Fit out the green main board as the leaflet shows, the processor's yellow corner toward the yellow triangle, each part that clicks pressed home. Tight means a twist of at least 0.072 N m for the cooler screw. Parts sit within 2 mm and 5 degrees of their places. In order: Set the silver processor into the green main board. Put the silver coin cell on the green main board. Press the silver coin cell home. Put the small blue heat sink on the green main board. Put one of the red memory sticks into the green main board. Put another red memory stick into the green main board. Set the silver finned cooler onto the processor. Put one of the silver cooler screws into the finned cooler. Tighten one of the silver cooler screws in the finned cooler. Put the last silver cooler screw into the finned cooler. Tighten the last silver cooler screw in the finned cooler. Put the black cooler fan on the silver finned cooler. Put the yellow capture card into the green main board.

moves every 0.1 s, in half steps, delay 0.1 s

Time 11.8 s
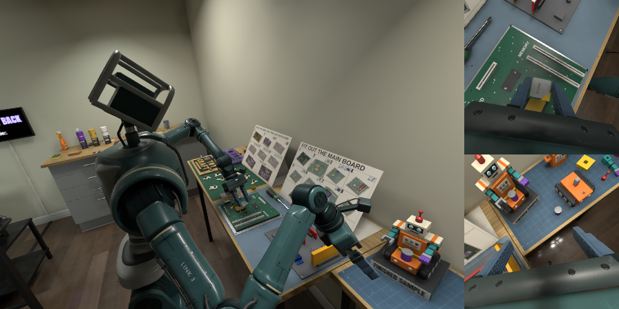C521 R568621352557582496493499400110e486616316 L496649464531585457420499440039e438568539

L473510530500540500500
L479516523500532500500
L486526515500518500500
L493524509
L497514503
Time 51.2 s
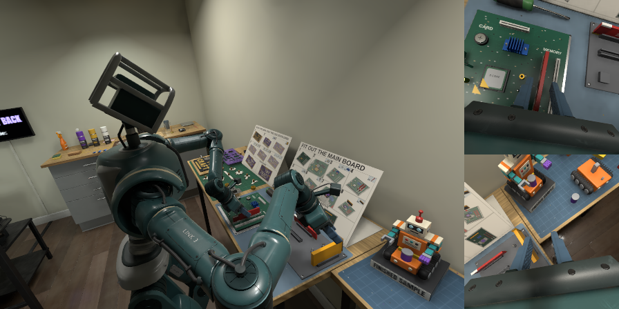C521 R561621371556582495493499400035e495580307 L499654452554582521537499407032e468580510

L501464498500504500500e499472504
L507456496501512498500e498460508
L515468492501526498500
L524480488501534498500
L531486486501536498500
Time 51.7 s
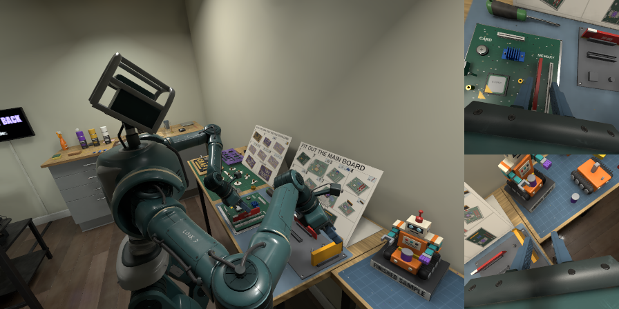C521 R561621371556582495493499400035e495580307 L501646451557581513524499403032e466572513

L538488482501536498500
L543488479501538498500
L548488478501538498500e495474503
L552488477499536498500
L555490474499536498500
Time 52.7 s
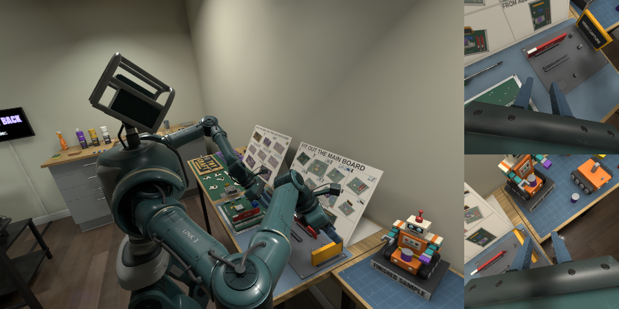C521 R561621371556582495493499400035e495580307 L528641437555579472456499410032e467561510

L555498474499536498500
L550496476499532498500
L548498478501530498500e512530485
L547500480501532498500e508582508
L543506481498534499500
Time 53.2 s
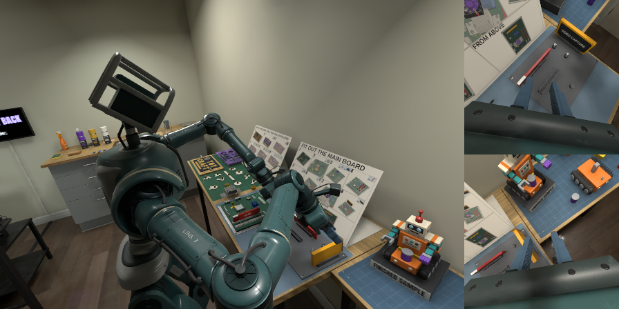C521 R561621371556582495493499400035e495580307 L543640430545577456430500428032e472567503

L540506482499536498500
L535508479499538498500
L530510483499538498500
L525512486499536498500
L517520490498526499500
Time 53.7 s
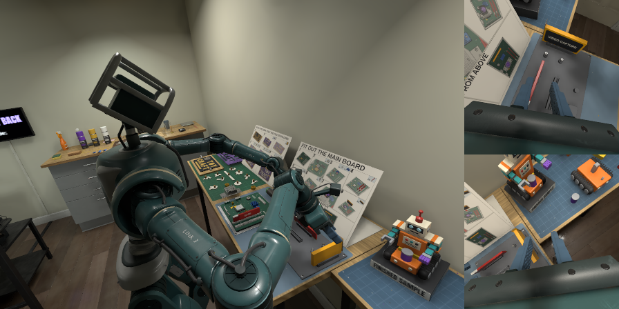C521 R561621371556582495493499400035e495580307 L552642426530576442412499453032e474584497

L510528492
L507520498501502498500
hold
hold
hold
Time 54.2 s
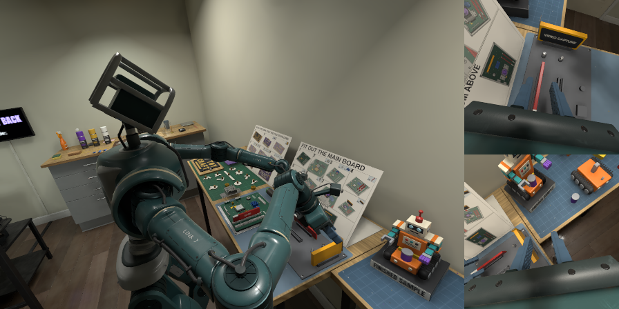C521 R561621371556582495493499400035e495580307 L555646424523575438407499464032e475590488

L500516500500502500500
L500532500
L501534498
L500530500
L500526500
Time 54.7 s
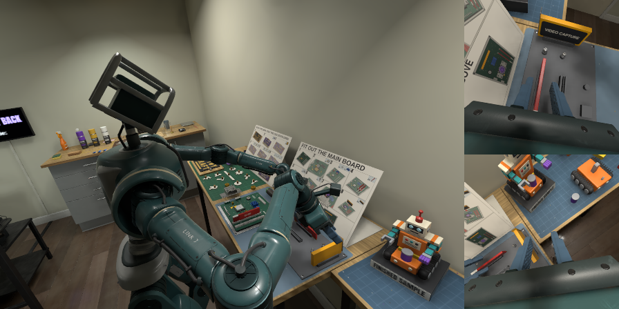C521 R561621371556582495493499400035e495580307 L555651424523575438406499465032e475593486

L500524500
L500514500
L500506500
hold
hold
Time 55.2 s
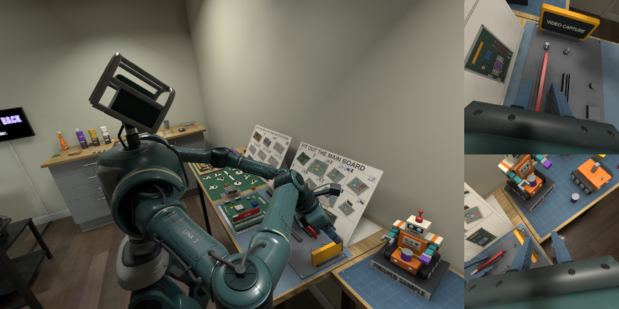C521 R561621371556582495493499400035e495580307 L555656424523575438407499465032e475596484

L500500500500500500468
hold
hold
hold
hold
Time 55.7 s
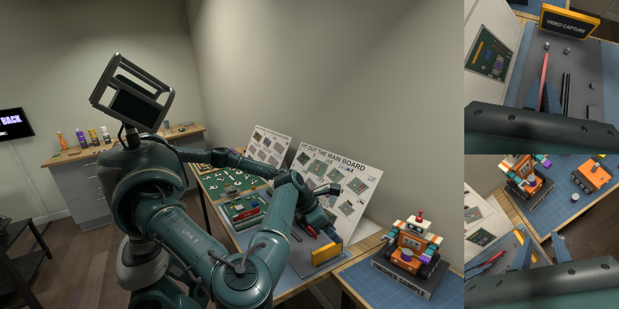C521 R561621371556582495493499400035e495580307 L555656424523575438407499465007e475596484

hold
L500496500
L500480500500496500500
L498464501500490500500
L492466506501478498500
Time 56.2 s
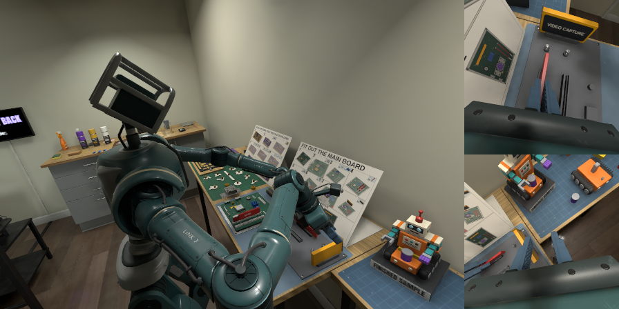C521 R561621371556582495493499400035e495580307 L555652424525575439408500461006e475593488

L487478509501468498500
L481484509500464500500
L475484510499464502500
L470486510498468499500e498414522
L468488512498470499500e502404501
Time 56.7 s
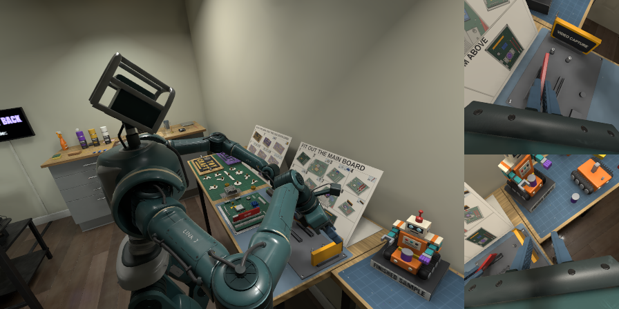C521 R561621371556582495493499400035e495580307 L550648426542575449423500437006e473581498

L470490512499472502500e503408482
L468494510499474502500e498428483
L468496512499476504500e494460500
L466496511499476502500e489494524
L458494515500470500500e483520547
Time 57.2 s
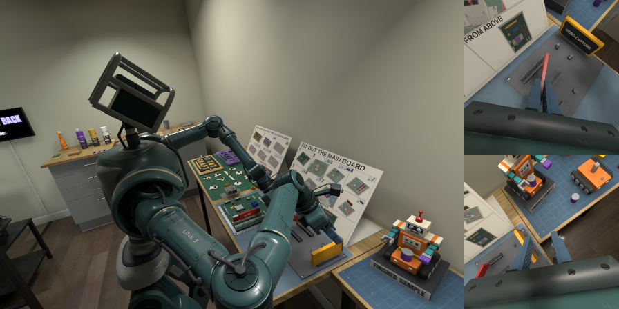C521 R561621371556582495493499400035e495580307 L540646430553576462442500419006e472561499

L451492520498466499500e482532549
L447492521498464499500e486530537
L445494520500462500500e488524528
L445496520500462500500e494516513
L444498522500464500500
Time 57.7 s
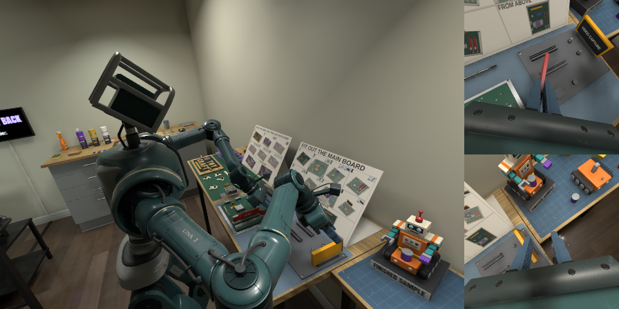C521 R561621371556582495493499400035e495580307 L525644436563575482472500404006e469568509

L444498522500464500500
L445500520499462502500
L450502517499462502500e509510484
L452504516501464502500e513502475
L456504517502464501500e514506473
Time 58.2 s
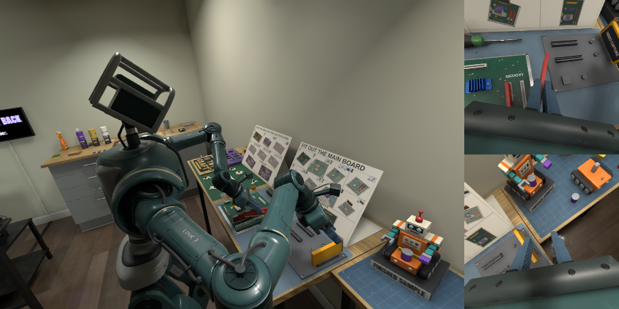C521 R561621371556582495493499400035e495580307 L511644442565576504507499400006e470571507

L460506516500464500500e513514477
L465510515500464500500e513522475
L472512511500468500500e511524474
L479524507501480502500e507528481
L488526505501492502500e503522490
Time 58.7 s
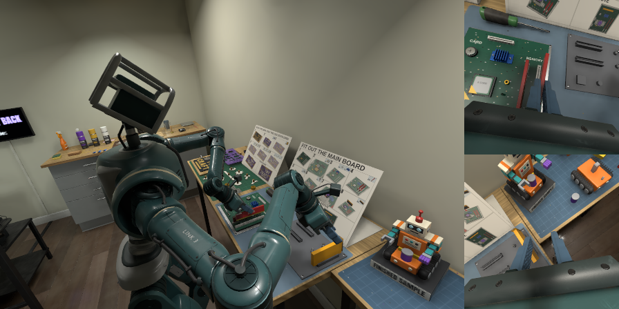C521 R561621371556582495493499400035e495580307 L503647445561576523535500406006e472577502

L495516503500498500500e502508494
Le500502500
L500500500
hold
L500502500501500498500
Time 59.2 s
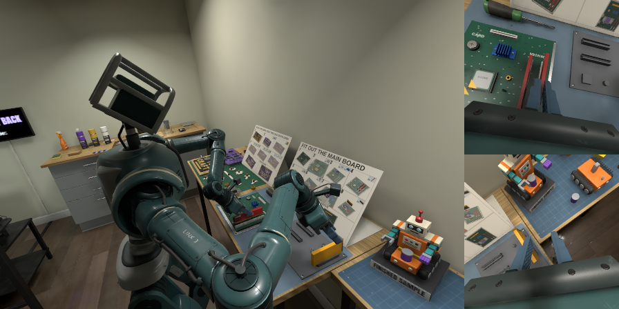C521 R561621371556582495493499400035e495580307 L502649445561576523536500407006e473578501

L500508500504500493500
L499514502505500491500
L500514500502500494500
L500510500
L498506499
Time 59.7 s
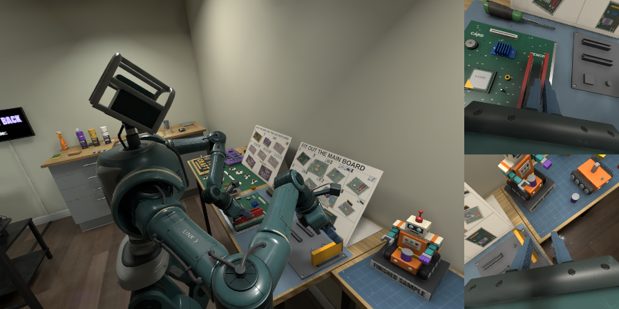C521 R561621371556582495493499400035e495580307 L502652446564572525536500407006e473580500

L496504499
L494500498
L494500498
L497504497499500504500
L499506498498500508500
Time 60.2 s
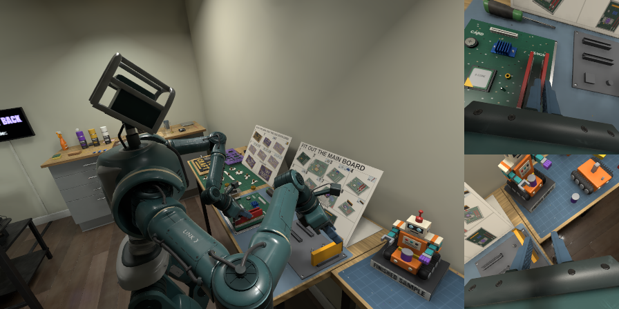C521 R561621371556582495493499400035e495580307 L501653445564573525536500407006e473581499

L498508499496500507500
L498506499496500505500
L498504499
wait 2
L498508499
L500516500
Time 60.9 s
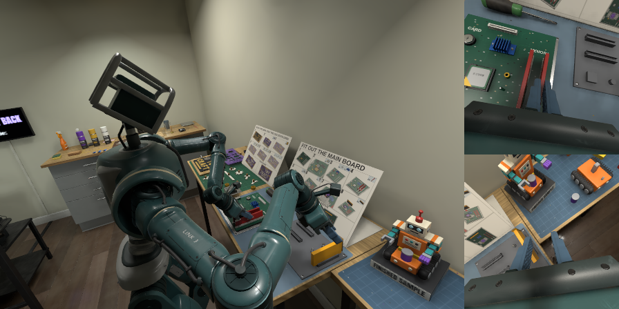C521 R561621371556582495493499400035e495580307 L502654445562575524537500407006e473581500

L500520500
L500524500
L498524499
L498524499498502506500
hold
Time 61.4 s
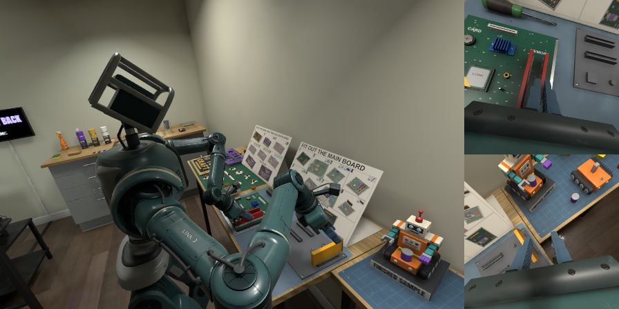C521 R561621371557582495493499400035e495580307 L502654445563574525537500407006e473582500

hold
L498514499
L498506499e500492500
L498502499
L498498499
hold
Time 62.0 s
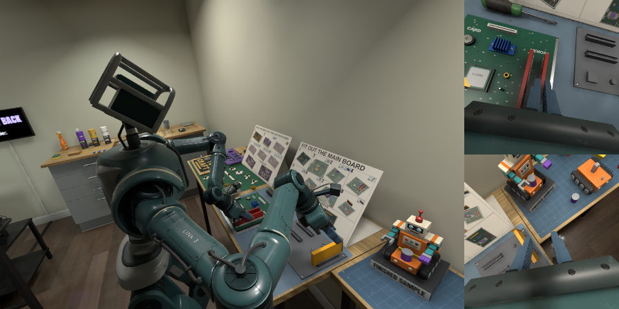C521 R561621371556582495493499400035e495580307 L502654445562575524536500407006e473581500

hold
L498500499
hold
hold
L498502499
hold
L498500499
L498498499
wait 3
R500500500500500500540 L498498499499500502512
R500500500500500500540
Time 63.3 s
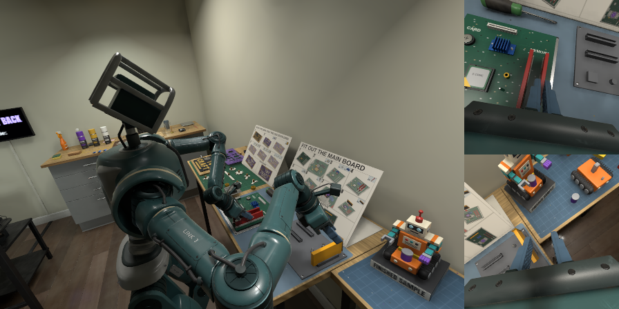C521 R561621371556582495493499400039e495580307 L502654445561575524536500407010e473581500

R500500500500500500539
hold
hold
hold
hold
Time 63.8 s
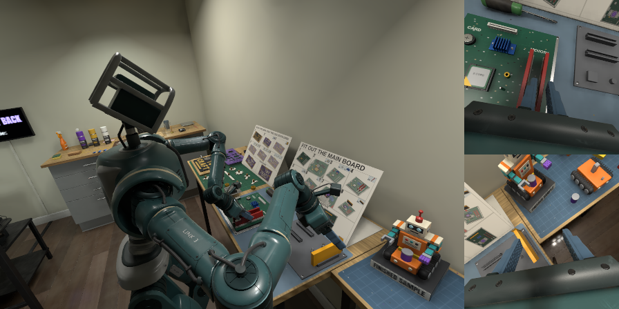C521 R561621371556582495493499400078e495580307 L501654445561576524536500407018e473581500

hold
R491502518501494498500 L499486502
R474506549501482498500 L500460506500498500500
R461508574501470498500 L496444528500490500500
R454510591501464498500 L489446563500478500500
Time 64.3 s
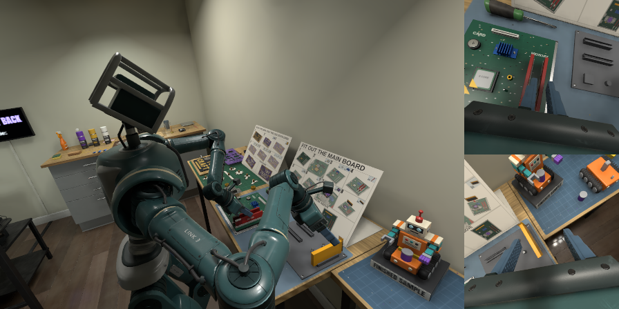C521 R558622378557582500502499400078e496581308 L501648447560576524538500407018e472578502

R448510598501464498500 L484456589500474500500e465464565
R448510600502466501500 L483464601500478500500e453464572
R448510598502466501500e535512545 L484466603501480498500e446466576
R446510597501466498500e536512551 L488468603502482499500e436470576
R446508597501468498500e534514557 L494470604502484501500e427470569
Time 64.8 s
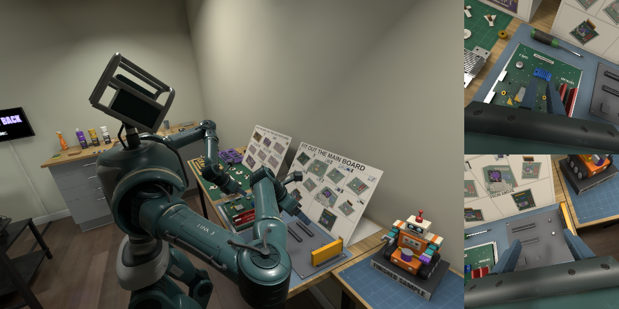C521 R544625404555581520534500406078e504584318 L497637472555575536556499417018e462569519

R448508598502468499500e533516561 L500474606500484500500e421474567
R446508597502468499500 L500474606500484500500e417478560
R446508597502468499500 L496474605502486501500e412484557
R446508597502468499500 L490476605502488501500e408488549
R446508597502468499500 L482478603500488500500e400494545
